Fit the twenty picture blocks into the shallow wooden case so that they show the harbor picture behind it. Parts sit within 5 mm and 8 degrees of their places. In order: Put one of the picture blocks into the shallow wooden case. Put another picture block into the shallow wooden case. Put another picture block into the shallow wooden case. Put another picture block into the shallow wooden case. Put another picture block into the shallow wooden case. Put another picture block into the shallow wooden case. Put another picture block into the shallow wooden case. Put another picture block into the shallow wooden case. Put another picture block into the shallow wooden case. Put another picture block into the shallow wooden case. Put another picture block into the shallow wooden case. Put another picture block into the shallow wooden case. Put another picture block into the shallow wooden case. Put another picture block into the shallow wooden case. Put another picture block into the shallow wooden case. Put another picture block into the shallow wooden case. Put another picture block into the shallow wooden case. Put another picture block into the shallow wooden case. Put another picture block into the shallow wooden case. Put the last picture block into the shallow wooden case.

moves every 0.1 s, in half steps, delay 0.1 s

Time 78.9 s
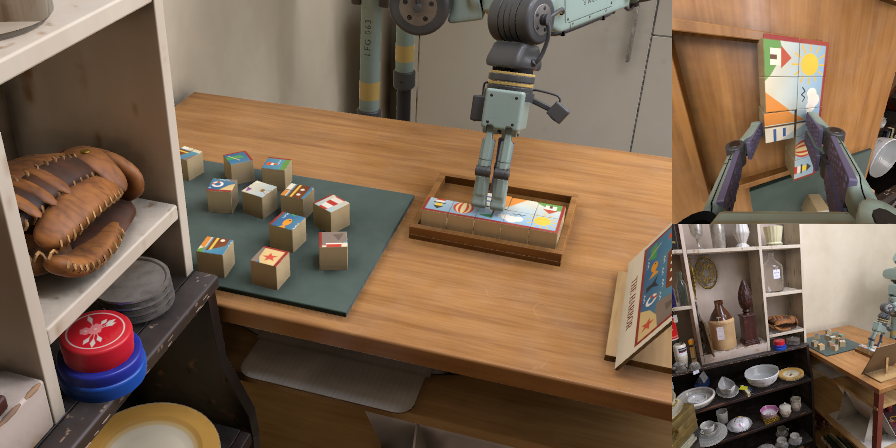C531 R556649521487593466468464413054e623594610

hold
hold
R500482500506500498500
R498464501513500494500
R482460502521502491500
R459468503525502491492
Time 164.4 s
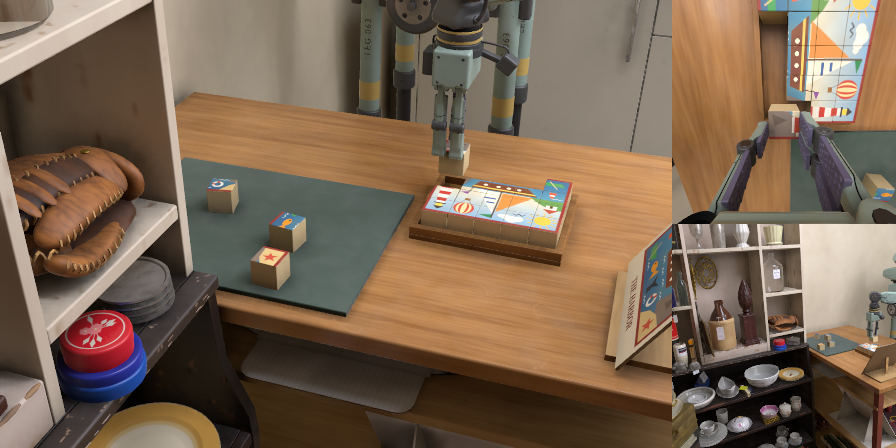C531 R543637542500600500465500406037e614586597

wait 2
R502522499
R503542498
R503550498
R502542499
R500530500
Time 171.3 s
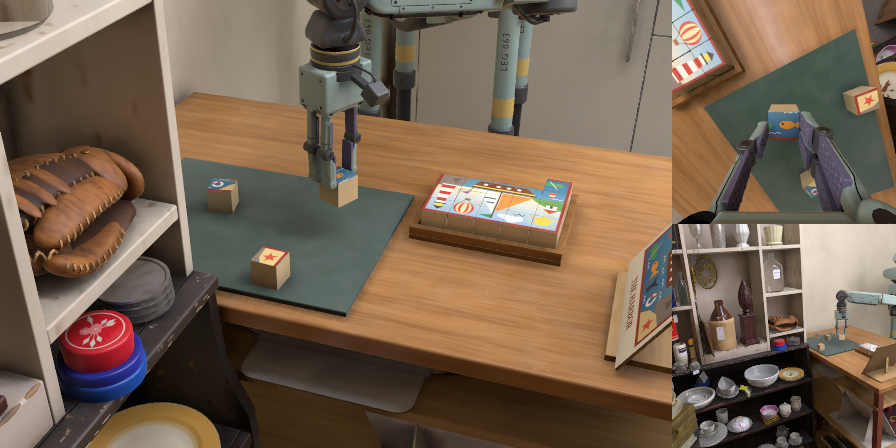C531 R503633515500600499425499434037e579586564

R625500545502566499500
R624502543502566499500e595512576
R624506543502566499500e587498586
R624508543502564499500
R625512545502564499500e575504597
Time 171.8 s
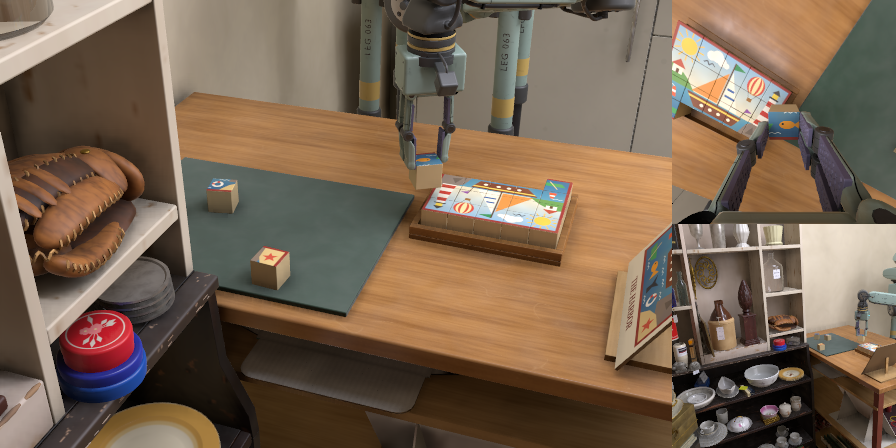C531 R535633526499600499401499486037e604589582

R623514542502560499500e566506598
R612512539502548499500
R593510533500534500500e540510576
R565510522499520498500e524492558
R534506511e507480533
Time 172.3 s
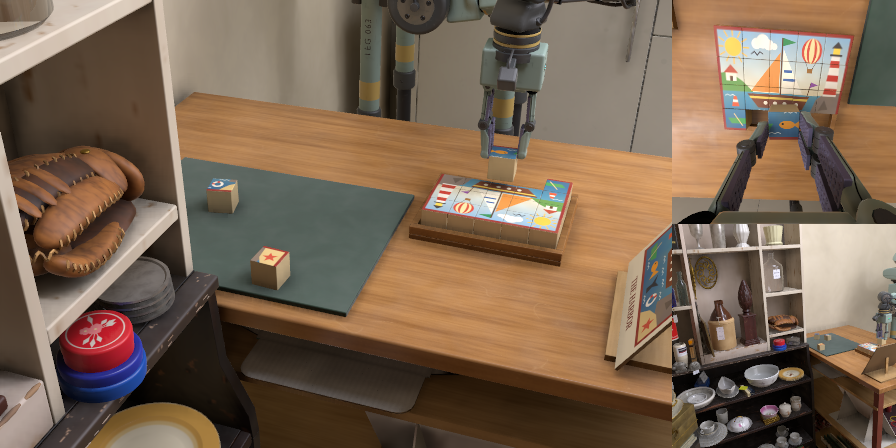C531 R564636536499600500405499532037e620592606

R512502504502502499500e500486512
hold
hold
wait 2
R497502499
R496508501
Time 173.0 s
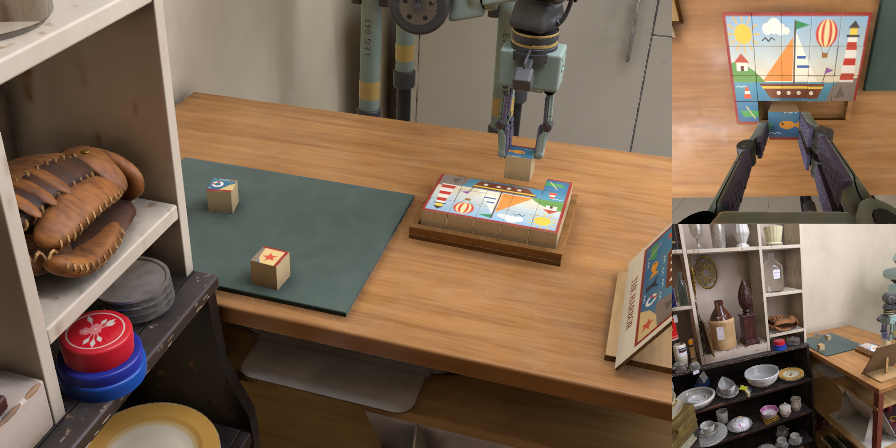C531 R569637538500600500406500535037e621590610

R494522499
R498536497
R499542496
R499540498
R500530500
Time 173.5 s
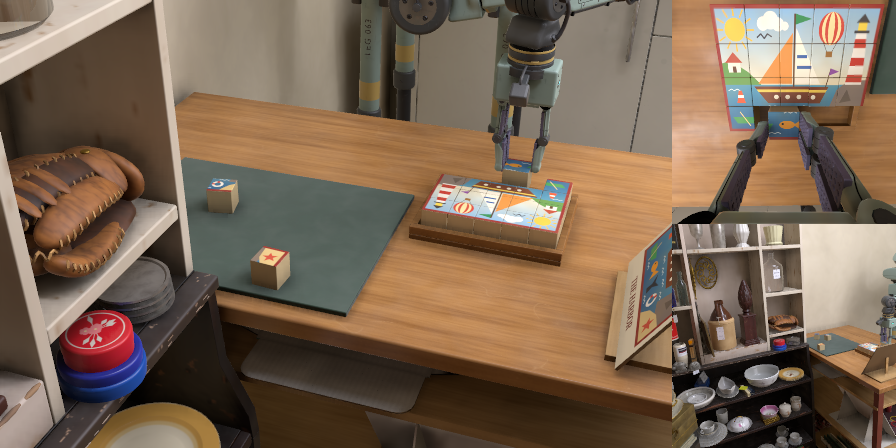C531 R568643537500600500406500535037e622592609

R500520500
R500510500
R500504500500498500517
hold
hold
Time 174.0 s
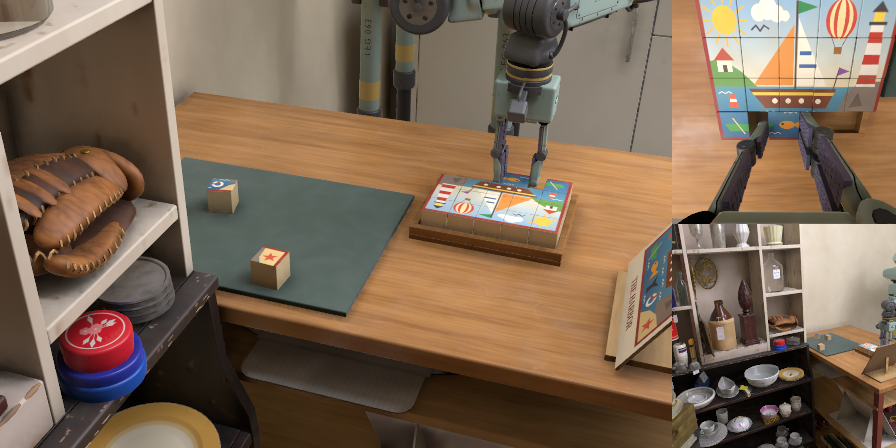C531 R568648537500600500406500535037e622595609

hold
hold
hold
R500500500498502497500
R498498501490500478500
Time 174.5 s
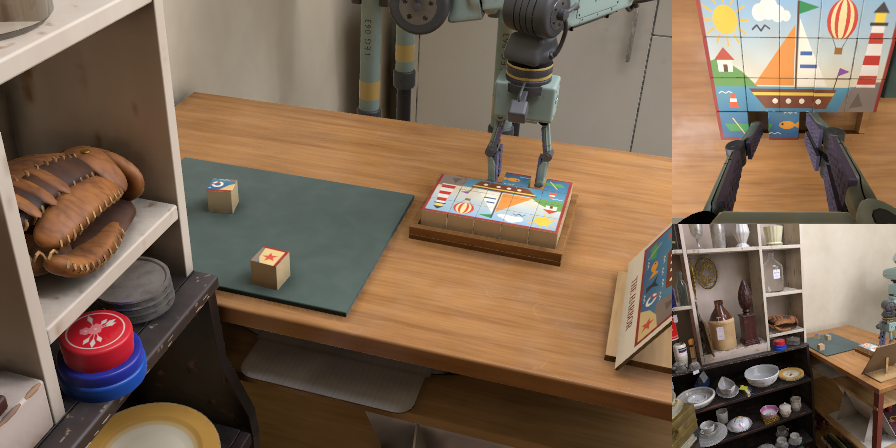C531 R568648537500600500406500534054e622595609

R497496502484500458500
R500498500483500452500
R509504496484500458500
R523506492491500475500
R531502489
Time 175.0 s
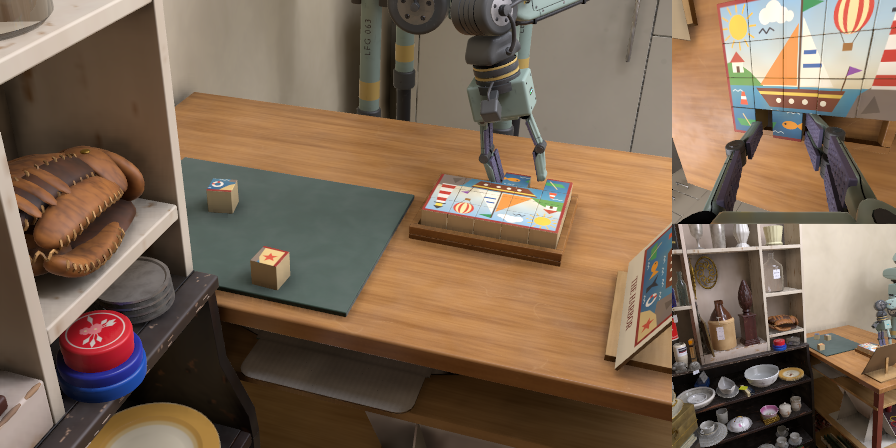C531 R568648537530595489411532533054e617584605

R529502490
R516500495
R505500497
hold
hold
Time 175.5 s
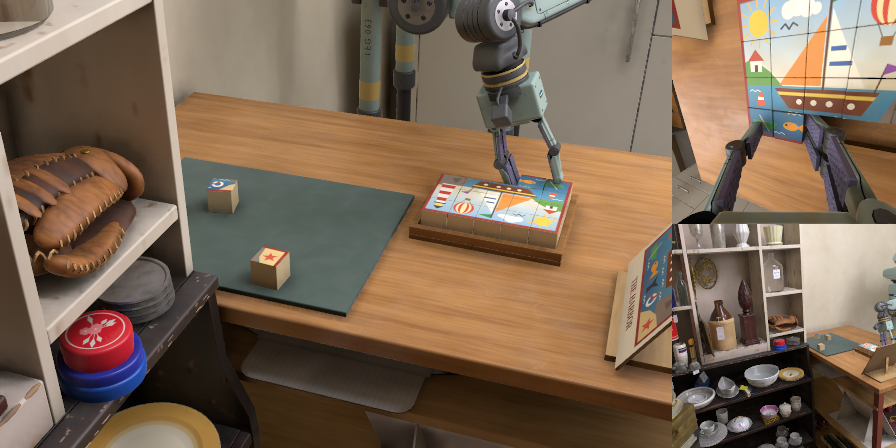C531 R574649536534593487413536533054e617583606

hold
R500482500502500506500
R496464501504502514500
R483460499508508519500
R465470497511520524492
R429480494514538525500
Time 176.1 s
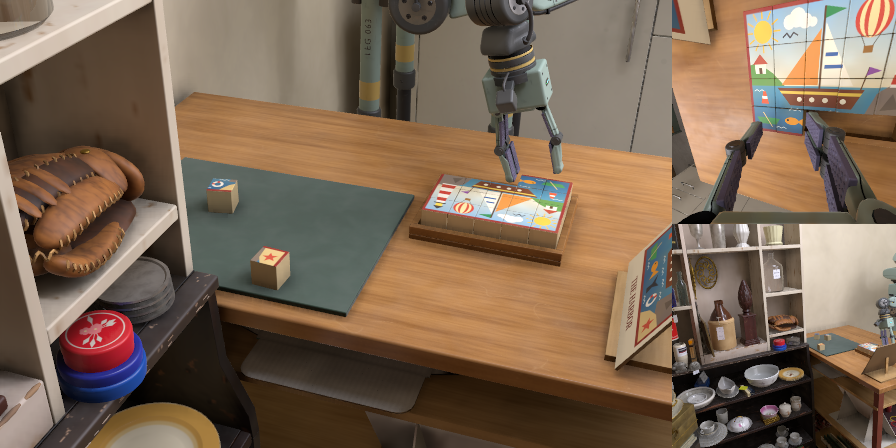C531 R572643535525596489411528536054e618583608

R398486490515554523500
R378488489516562521500
R373490488516566518500
R371490489512566511500
R372492490506566506500
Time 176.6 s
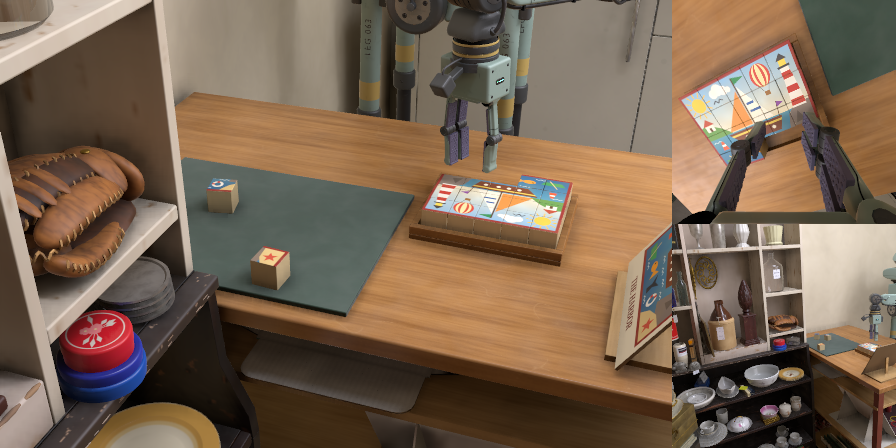C531 R547639533503600497434504575046e613588594

R370494492502566503500
R372496490501566502500
R370498492500566500500
R368498491498566501500
R369502490498566501500
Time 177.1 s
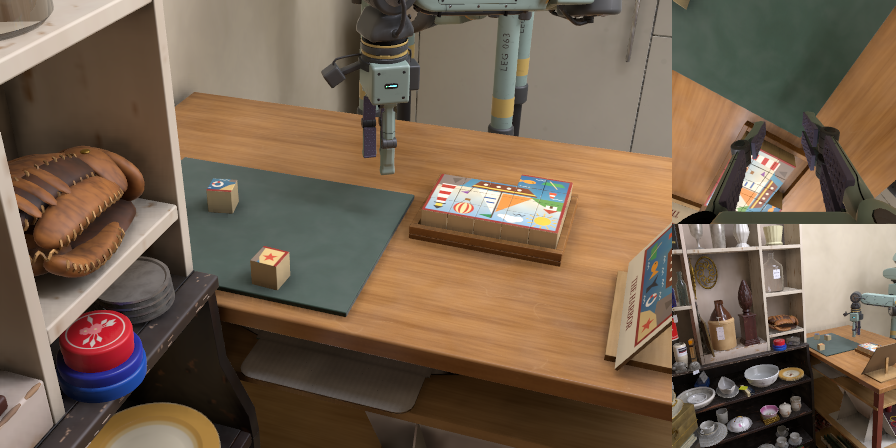C531 R514637531500600500487500599046e593589572

R375504491498564501500
R373506492498564501500
R369508490498566501500
R369512490500566500500
R369512490498566501500
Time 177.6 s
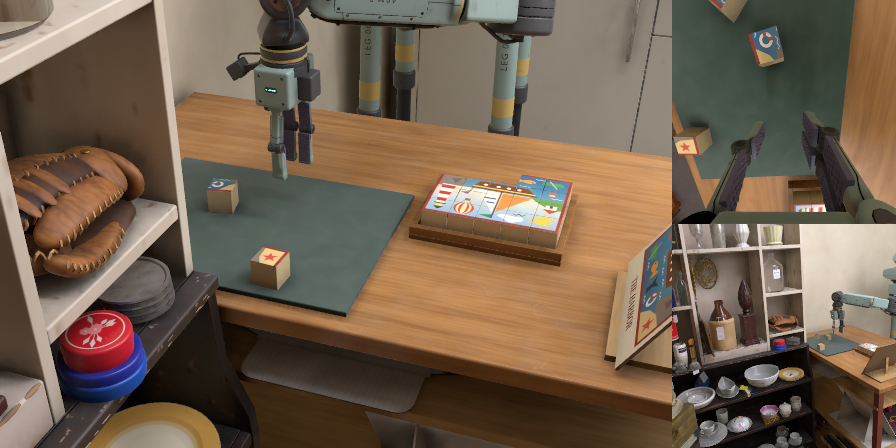C531 R480638529500600500545500590046e564591557

R372514490498564501500
R374514489498560501500
R384514490498548501500
R404512491498534501500
R433508493498520501500
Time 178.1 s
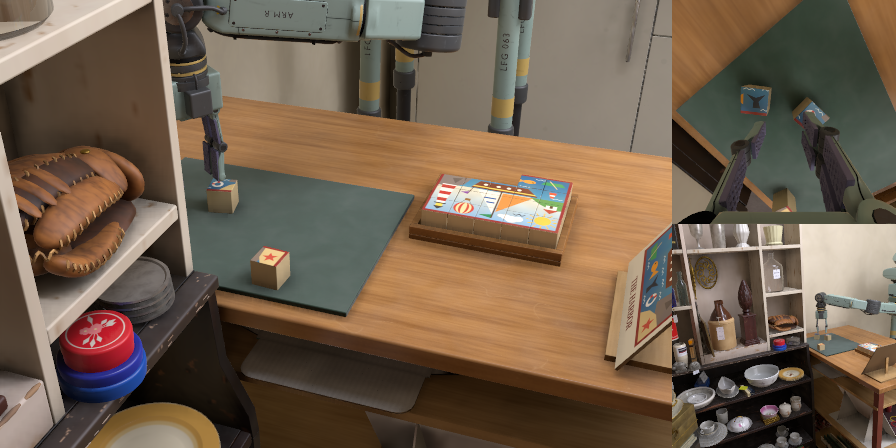C531 R450641527501600500582499557046e532595553

R465504494
R490502495
hold
hold
hold
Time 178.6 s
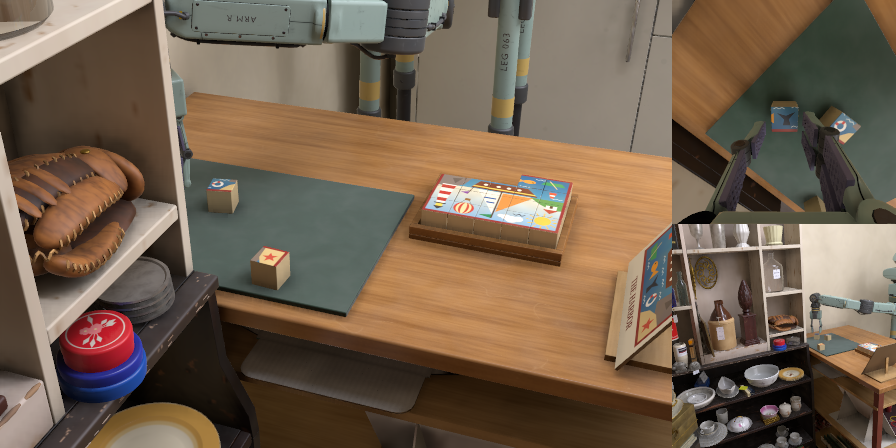C531 R438643526501600500589499546046e522595554

hold
R502516499501500502500
R502532499
R502532499
R500516500500500500486
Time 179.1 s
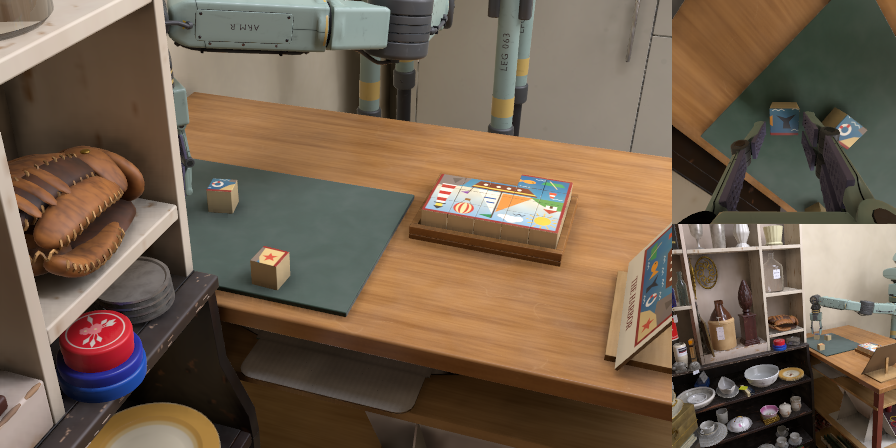C531 R438646525500600500589500546046e523597554

R499504503
hold
hold
hold
R500478500
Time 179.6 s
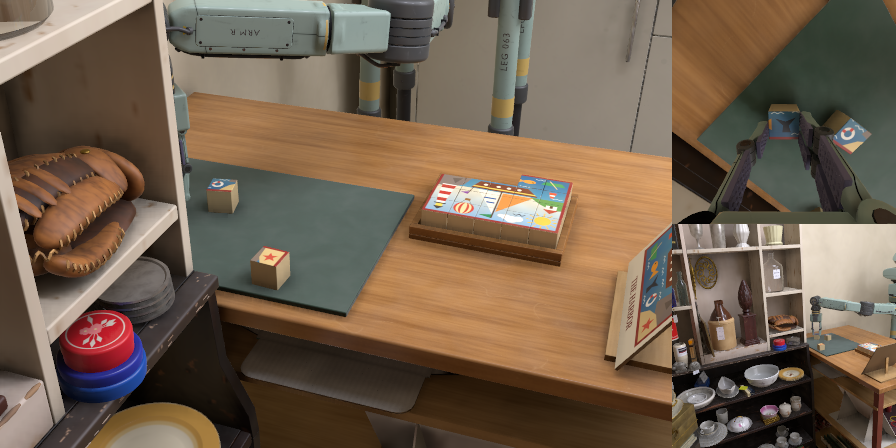C531 R438648526500600500589500546037e523598554

R500454500
R506434501498496501500
R517434503500490500500
R552454507500472500500
R586478511500450500500
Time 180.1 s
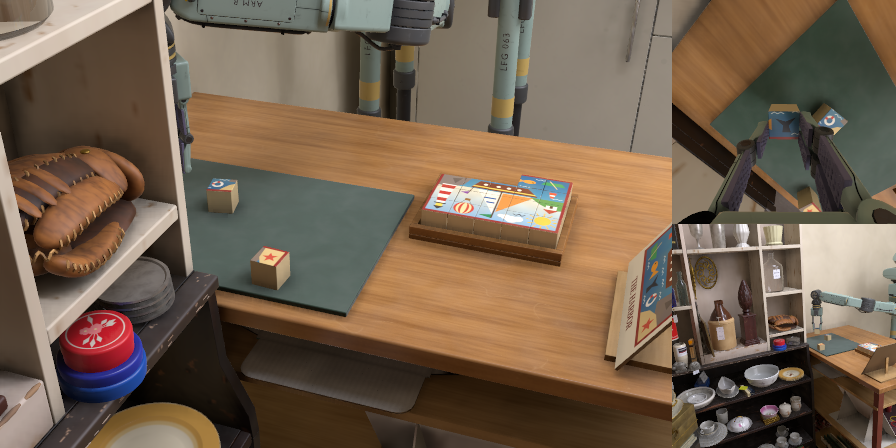C531 R440636526500600500586501551037e524592555

R617490514500434500500e620496493
R628494517503426501500e628496502
R635496517503422501500
R635496517503422501500
R634498518503422498500
